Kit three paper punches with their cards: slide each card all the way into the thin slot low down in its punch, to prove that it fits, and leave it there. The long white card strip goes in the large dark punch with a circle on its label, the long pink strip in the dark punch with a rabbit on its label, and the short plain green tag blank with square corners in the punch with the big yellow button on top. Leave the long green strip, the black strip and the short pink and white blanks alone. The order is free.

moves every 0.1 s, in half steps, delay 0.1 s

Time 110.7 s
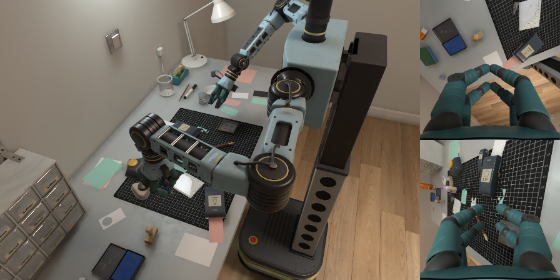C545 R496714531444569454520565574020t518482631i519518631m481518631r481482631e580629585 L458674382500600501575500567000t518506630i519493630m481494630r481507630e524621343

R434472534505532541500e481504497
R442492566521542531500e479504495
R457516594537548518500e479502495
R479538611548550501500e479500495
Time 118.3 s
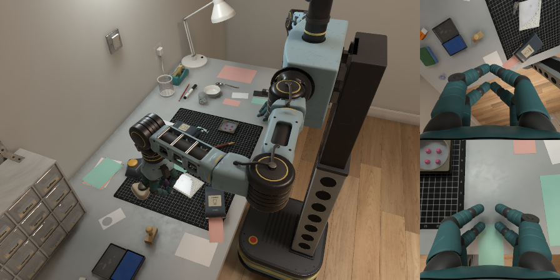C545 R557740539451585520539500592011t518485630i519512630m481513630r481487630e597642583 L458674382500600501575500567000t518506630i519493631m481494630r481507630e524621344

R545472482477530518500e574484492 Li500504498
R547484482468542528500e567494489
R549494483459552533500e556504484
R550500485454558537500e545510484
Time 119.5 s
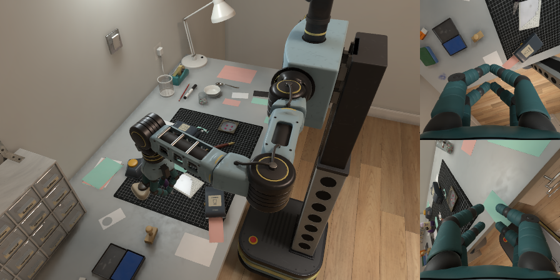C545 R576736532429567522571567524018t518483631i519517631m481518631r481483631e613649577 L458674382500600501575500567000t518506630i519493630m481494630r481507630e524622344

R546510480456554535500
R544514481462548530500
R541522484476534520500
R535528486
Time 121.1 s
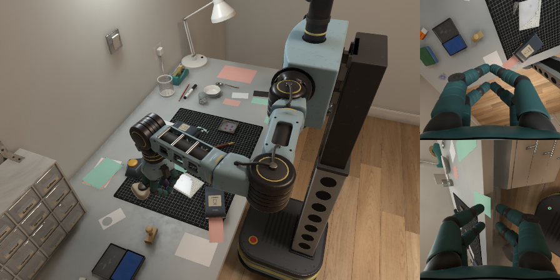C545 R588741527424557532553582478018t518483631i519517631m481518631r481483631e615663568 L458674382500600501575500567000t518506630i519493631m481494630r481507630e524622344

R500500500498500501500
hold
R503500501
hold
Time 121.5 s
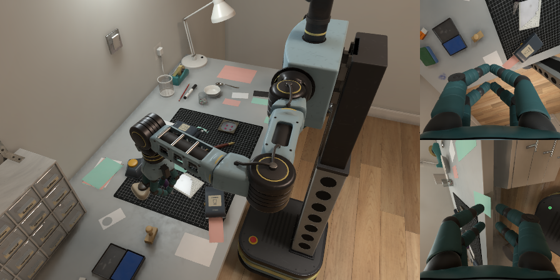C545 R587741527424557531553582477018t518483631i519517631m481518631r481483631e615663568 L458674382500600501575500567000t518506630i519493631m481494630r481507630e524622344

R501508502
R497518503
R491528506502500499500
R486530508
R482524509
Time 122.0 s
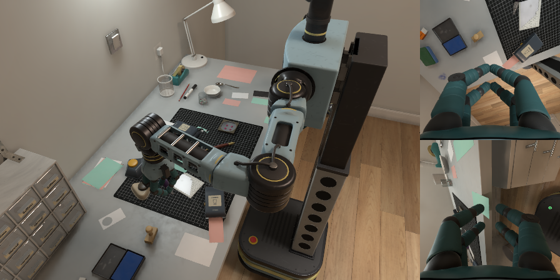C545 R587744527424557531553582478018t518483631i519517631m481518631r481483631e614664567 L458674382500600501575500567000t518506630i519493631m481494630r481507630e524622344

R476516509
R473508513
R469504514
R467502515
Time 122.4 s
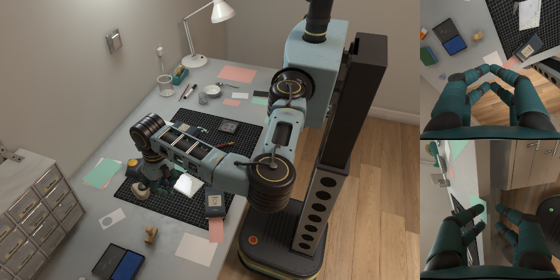C545 R583747529424557532553582478018t518483631i519517631m481518631r481483631e613664567 L458674382500600501575500567000t518506630i519493631m481494630r481507630e524622344

R467502515
R473500513
hold
hold
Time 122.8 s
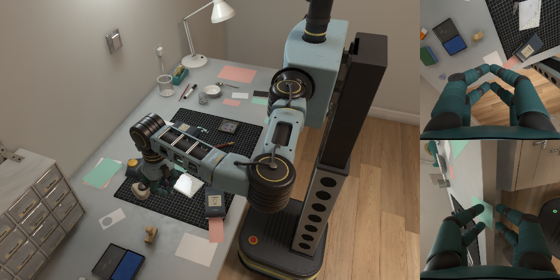C545 R578747531424557532553582478018t518483631i519517631m481518631r481483631e612663569 L458674382500600501575500567000t518506630i519493631m481494630r481507630e524622344

hold
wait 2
Rt500504500i500495500m500494500r500505500
hold
Rt500505500i500495500r500505500
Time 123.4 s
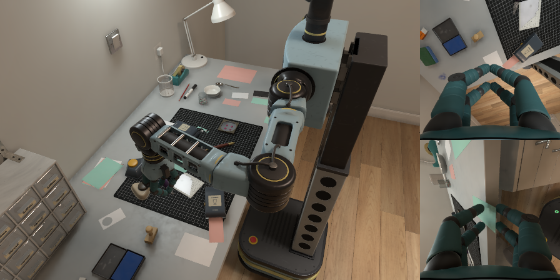C545 R577747531424557532553582478015t518485631i519515631m481515631r481485631e612663569 L458674382500600501575500567000t518506630i519493631m481494630r481507630e524622344

Rt500505500i500495500m500494500r500505500
Rt500505500i500495500m500494500r500505500
Rt500505500i500495500m500494500r500505500
Rt500505500i500495500m500494500r500505500
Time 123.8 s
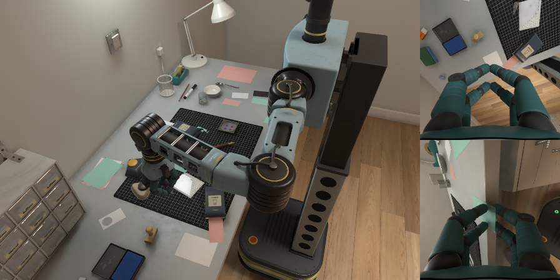C545 R577747531424557532553582478003t518491631i519510631m481509631r481490631e612663569 L458674382500600501575500567000t518506630i519493631m481494630r481507630e524622344

Rt500501500i500499499m500498499r500502499
Rt500503498i500494497m500493497r500507497
Rt500506497i500490495m500489494r500511495
Rt500506497
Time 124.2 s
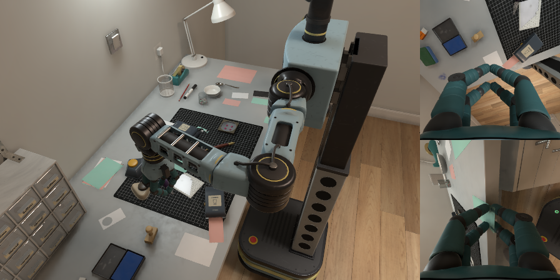C545 R577747531424557532553582478000t518492631i519508631m481508632r481491631e612663569 L458674382500600501575500567000t518506630i519493631m481494630r481507630e524622344

R500500500r500510495
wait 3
R502502499
R502498499
R502494499
R500486500
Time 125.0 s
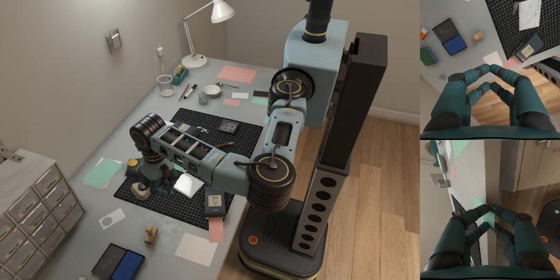C545 R577747531424557532553582478000t518492630i519507631m481507631r481492631e612663569 L458674382500600501575500567000t518506630i519493631m481494630r481507630e524622344

R500478500
R500466500
R500456500e500474517
R501448502
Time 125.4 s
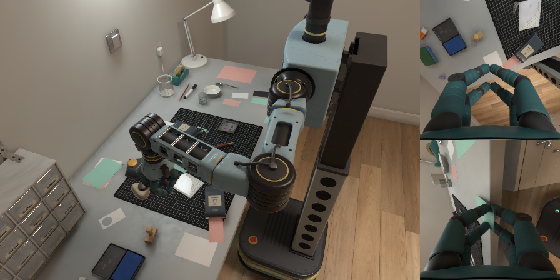C545 R577744531425557532553582478000t518493630i519506630m481506631r481492631e612662570 L458674382500600501575500567000t518506630i519493631m481494630r481507630e524622344

R500442500i500494498m500492497
R501448502
R502464499
hold
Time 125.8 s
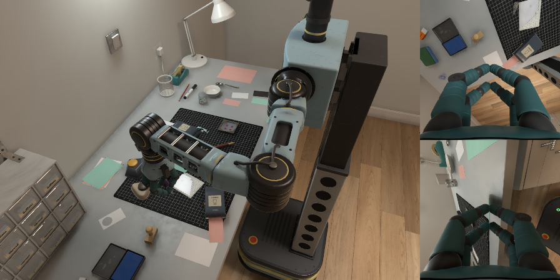C545 R577736531425558532553582478000t518493630i519505630m481505630r481493631e613656573 L458674382500600501575500567000t518506630i519493631m481494630r481507630e524621344

hold
hold
hold
R460492513501498502500
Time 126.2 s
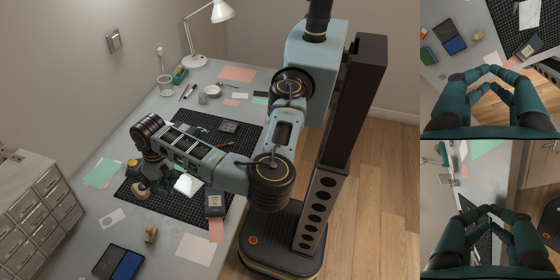C545 R577733531425557532553582478000t518493630i519505630m481505630r481493631e614655573 L458674382500600501575500567000t518506630i519493631m481494630r481507630e524621344

R420484525501496502500
R384478537500494504500
R370474540500494504500
R366470535500492504500
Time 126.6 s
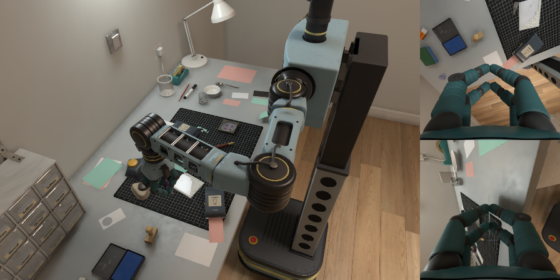C545 R563731535423556530552583479000t518493630i519505630m481505630r481492631e612651577 L458674382500600501575500567000t518506630i519493631m481494630r481507630e524621343

R366466525500492504500
R370460504500488504500i500495498m500494498
R375454482500484506500
R378448464501482508500e457512506
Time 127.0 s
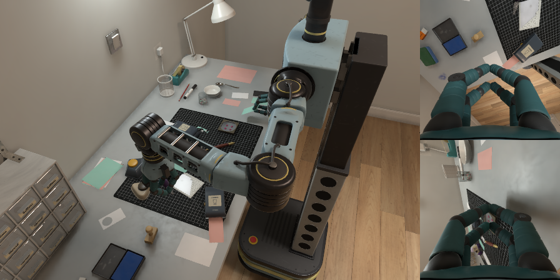C545 R542726537421555526552584482000t518493630i519505630m481505630r481493631e608648579 L458674382500600500575500567000t518506630i519493631m481494630r481507630e524621344

R381444450502480510500e449520503
R381440443502480510500
R382440441502480510500
R383438438502478510500
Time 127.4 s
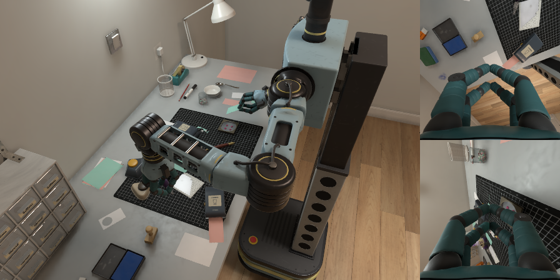C545 R526718530416551519550586487000t518493630i519505630m481505631r481493631e602651579 L458674382500600500575500567000t518506630i519493631m481494630r481507630e524621343

R387438437502478510500
R392434433501480508500
R397430429501482508500
R402426425499482509500e411522481
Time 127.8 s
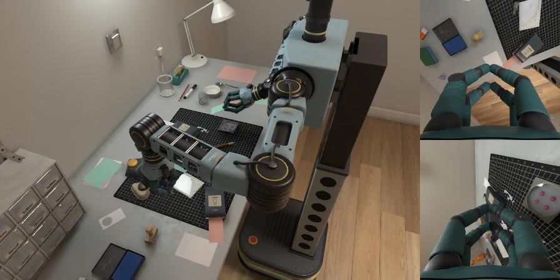C545 R508709520413547511547588493000t518493630i519505630m481505631r481493631e592655578 L458674382500600500575500567000t518506630i519493631m481494630r481507630e524621343

R403426422501482508500
R403424422501482508500
R405424423501484508500
R405424423500484506500
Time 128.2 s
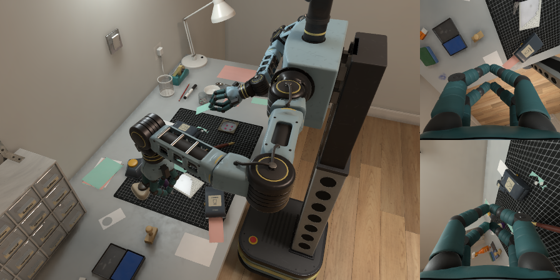C545 R493698508410544503544590498000t518493630i519505630m481505631r481493631e578659574 L458674382500600500575500567000t518506630i519493631m481494630r481507630e524622343

R405424423500484506500
R405424421500482506500
R405424421499482509500
R407424423499482509500
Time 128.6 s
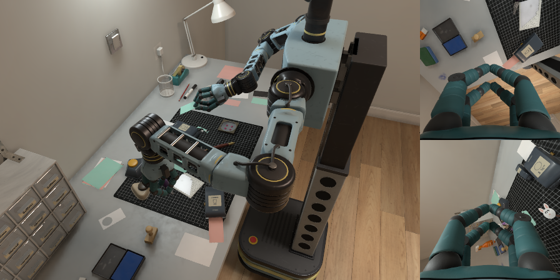C545 R475685494409540494540592502000t518493630i519505630m481505631r481492631e559659566 L458674382500600500575500567000t518506630i519493631m481494630r481507630e524622343

R411428427501484508500
R436444446500488506500
hold
R487484488
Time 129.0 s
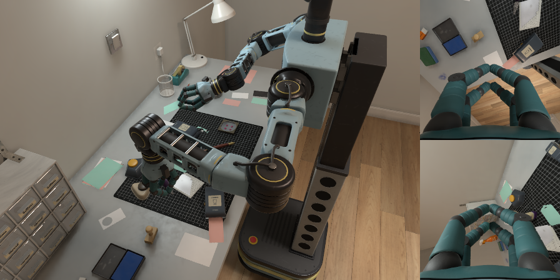C545 R464676485408537489537593505000t518493630i519505630m481505631r481493631e550657561 L458674382500600501575500567000t518506630i519493631m481494630r481507630e524622343

hold
hold
hold
hold
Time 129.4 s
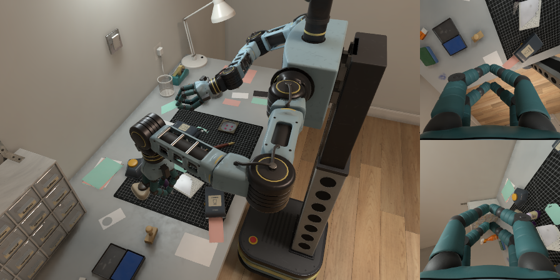C545 R463675484408537488536593505000t518493630i519505630m481505631r481493631e548656559 L458674382500600501575500567000t518506630i519493631m481494630r481507630e524622343

R503506501 L503504501
R503514501t500506497i500496498m500494497r500510496e498510501 L503514501e498514501
R503528503e498524501 L503526501e498528501
R503542503e498540501 L503540501e498544501
R503554501e500552500 L503554501e498552501
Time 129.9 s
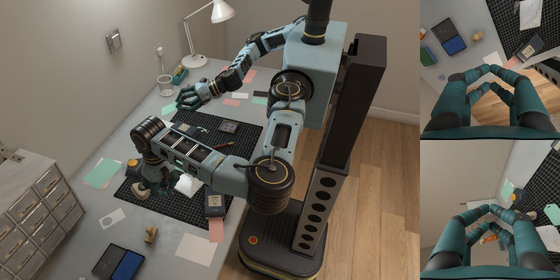C545 R463678484408537488536593505000t518493630i519506630m481505630r481493631e548657559 L458677382500600501575500567000t518506630i519493631m481494630r481507630e524623343

R503566501e501560497 L503566501e498556501
R503566501e501560497 L503566501e498556501
R503562501e499558498 L503562501e498556501
R503558501e499558498 L503556501e498556501
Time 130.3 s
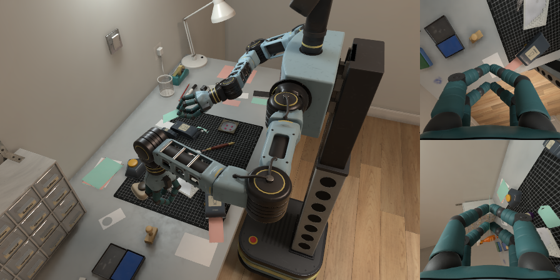C545 R463689484408537488536593505000t518493630i519506630m481505630r481493631e549668559 L458688382500600501575500567000t518506630i519493631m481494630r481507630e524633343

R503554501e497556499 L503552501e498558501
R503556501e497558499 L503554501e498558501
R503556501e497560499 L503556501e498560501
R503562501e499564498 L503562501e498562501
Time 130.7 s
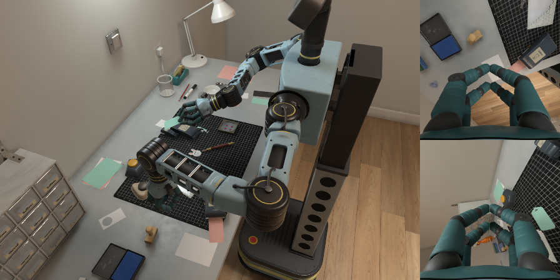C545 R463696484408537488536593505000t518493630i519506630m481505630r481493631e548674559 L458695382500600501575500567000t518506630i519493631m481494630r481507630e524640343

R503560501e499562498 L503560501e498564501
R503560501e499560498 L503560501e498562501
R503558501e499558498 L503558501e498560501
R503556501e500556500 L503554501e498558501
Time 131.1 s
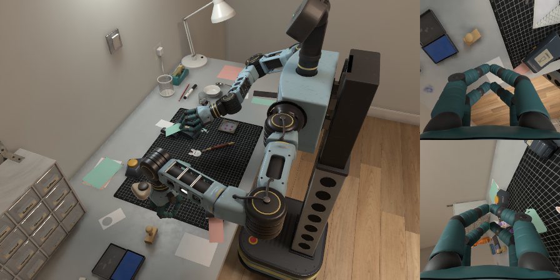C545 R463706484408537488536593505000t518493630i519506630m481505630r481493631e548684559 L458705382500600501575500567000t518506630i519493631m481494630r481507630e524649343

R503554501e500556500 L503552501e498556501
R503552501e498556501 L503552501e498556501
R503556501e497558499 L503556501e498558501
R503558501e497560499 L503558501e498560501
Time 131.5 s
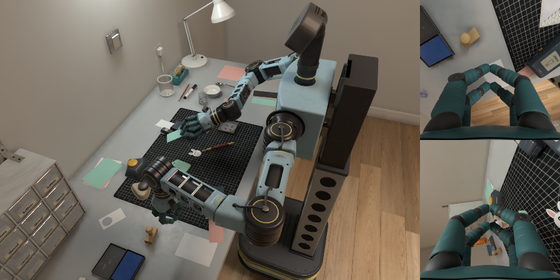C545 R463715484408537488536593505000t518493630i519506630m481505630r481493631e548695559 L458714382500600501575500567000t518506630i519493631m481494630r481507630e524660343

R503560501e499562498 L503560501e500562500
R503556501e499560498 L503556501e498560501
R503548501e498556501 L503548501e498560501
R503536501e496544501 L503534501e498550501
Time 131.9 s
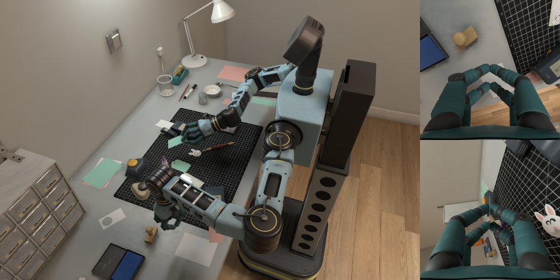C545 R463723484408537488536593505000t518493630i519506630m481505630r481493631e548702559 L458722382500600501575500567000t518506630i519493631m481494630r481507630e524667343

R503522501 L503520501
hold
hold
hold
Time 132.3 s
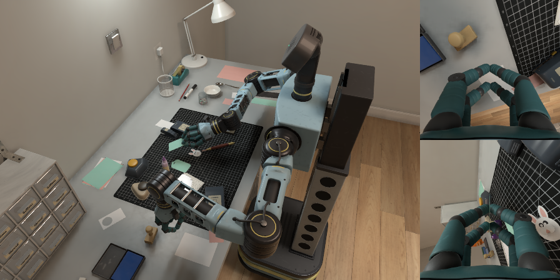C545 R463727484408537488536593505000t518493630i519506630m481505630r481493631e548707560 L458726382500600501575500567000t518506630i519493631m481494630r481507630e524673343

hold
R475512480
R449524462t500505498i500496499r500510495
R429534446499500498500
R425536446
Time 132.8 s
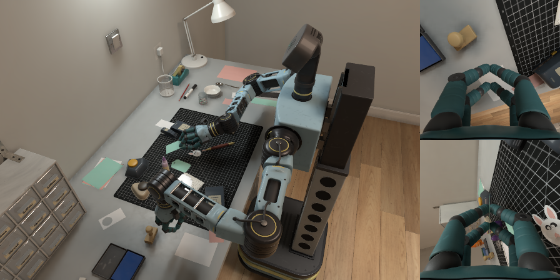C545 R459729481408537488536593505000t518493630i519506630m481505630r481493631e546708557 L458726382500600500575500567000t518506630i519493631m481494630r481507630e524673343

R432532452
R442528462
R450524472
R460520479
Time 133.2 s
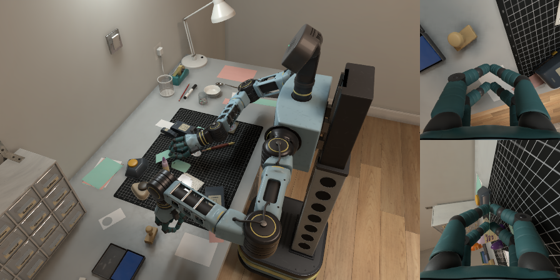C545 R448734474408538488537593505000t518494630i519506630m481505630r481493631e540709546 L458726382500600501575500567000t518506630i519493631m481494630r481507630e524673343

R471514488
R484508491
hold
hold
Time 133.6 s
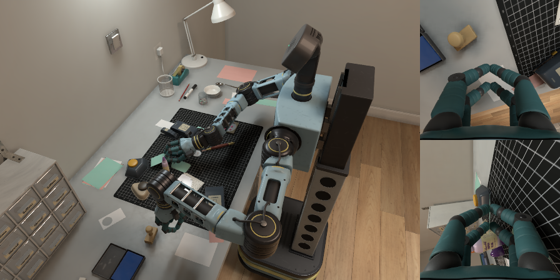C545 R443737471408538488537593505000t518494630i519506630m481505630r481493631e537709541 L458726382500600501575500567000t518506630i519493631m481494630r481507630e524673343

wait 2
R498500501503500501500
R494502502
R490502502
R490502502
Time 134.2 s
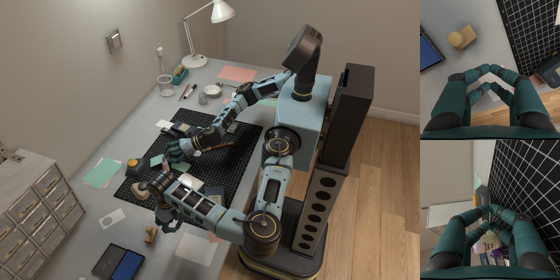C545 R442737471408537488537593506000t518494630i519506630m481505630r481493631e537709541 L458726382500600501575500567000t518506630i519493631m481494630r481507630e524673343

R494502500
hold
R500500500
Rt500504498i500494497
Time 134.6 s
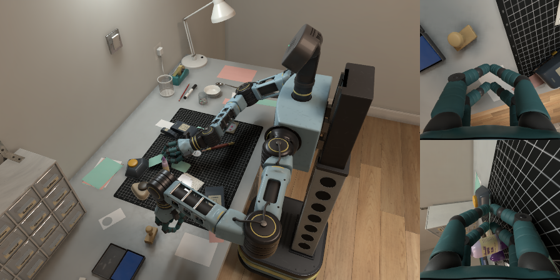C545 R441738472408537488537593506000t518494630i519506630m481505630r481493631e536709540 L458726382500600501575500567000t518506630i519493631m481494630r481507630e524673343

hold
hold
hold
Ri500496498
R503496501
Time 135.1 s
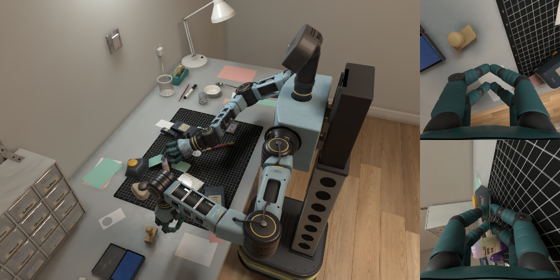C545 R441738471408537488537593506000t518493630i519506630m481505630r481493631e536709540 L458726382500600501575500567000t518506630i519493631m481494630r481507630e524673343

hold
hold
R503498501
hold
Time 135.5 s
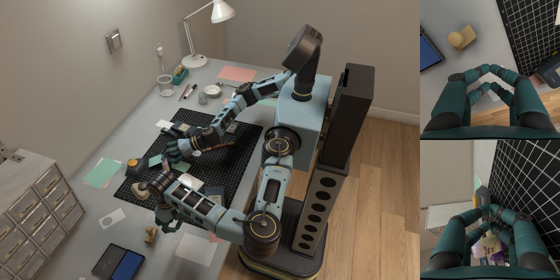C545 R441737471408537488537593506000t518494630i519506630m481505630r481493631e536709540 L458726382500600501575500567000t518506630i519493631m481494630r481507630e524673343

hold
R502502499504498500500t500503499i500497499m500496498r500509496
R500504500506496500500t500502499m500497498r500507496
R497504499i500498499m500498499r500506497
R493504498504498500500t500501500i500499500r500505498
R491502499r500504498
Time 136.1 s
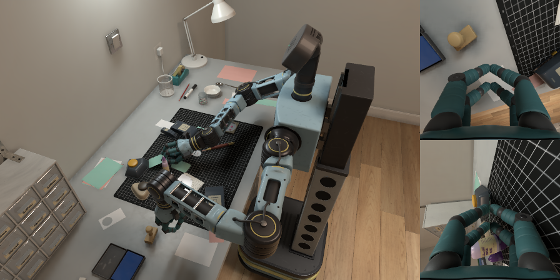C545 R440738471408538488537592509000t518493630i519507630m481506630r481493630e536709540 L458726382500600501575500567000t518506630i519493631m481494630r481507630e524673343

R491502499m500498500
R491502499r500503499
R494502500499500498500
R494502500500500489500i500499500r500502499
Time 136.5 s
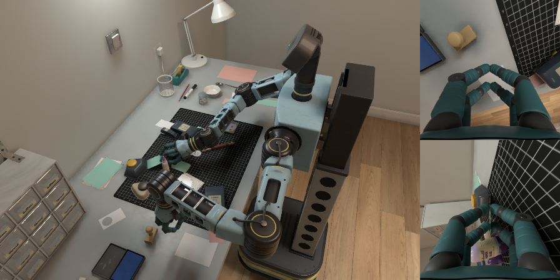C545 R439739471408538488537592510000t518493630i519507631m481507631r481493630e535708539 L458726382500600501575500567000t518506630i519493631m481494630r481507630e524673343

R496502501502500478500
R498506501504500466500
R500508500505500459500t500501499
R500510500507500457500
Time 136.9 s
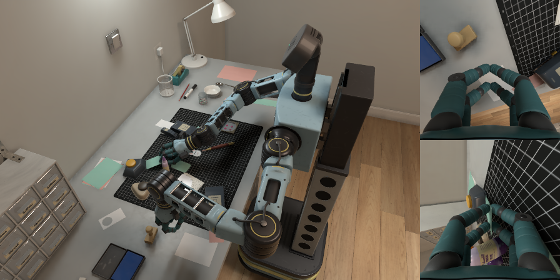C545 R438740471413548488547588511000t518493630i519508631m481507631r481493630e534706538 L458726382500600501575500567000t518506630i519493631m481494630r481507630e524673343

R499508498507500457500i500498499
R496504500505500468500
R493500498
R496500500501500491500
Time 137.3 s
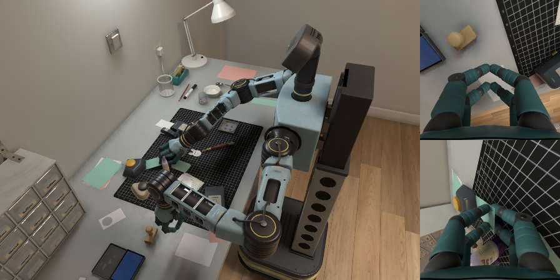C545 R437742471425565490564576513000t518493630i519508631m481507632r481493630e530700534 L458726382500600501575500567000t518506630i519493631m481494630r481507630e524673343

hold
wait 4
R503500503
R503500503500502500500t500500501m500496498
R503498501500506500500
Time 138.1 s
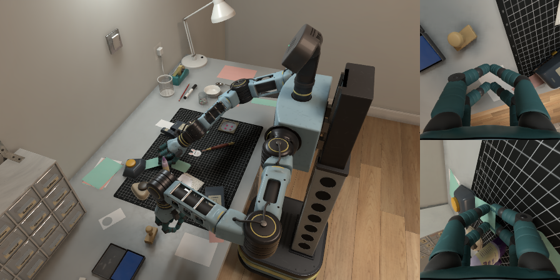C545 R437742471426567490566574514000t518493630i519509631m481508632r481493630e529699533 L458726382500600501575500567000t518506630i519493631m481494630r481507630e524673343

R500498496500510500500
R502498493500514500500t500501499r500502499
R502498493
hold
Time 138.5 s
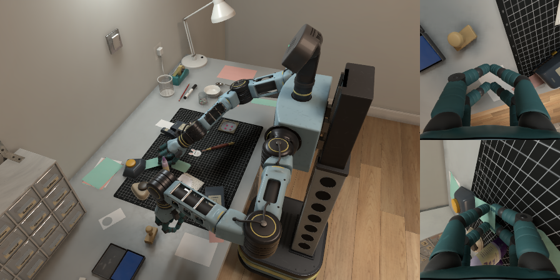C545 R437742470426567493566574511000t518493631i519509631m481508631r481493630e529699531 L458726382500600501575500567000t518506630i519493631m481494630r481507630e524673343

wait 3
R503500501
R504500500i500496498r500501500
R505500502
hold
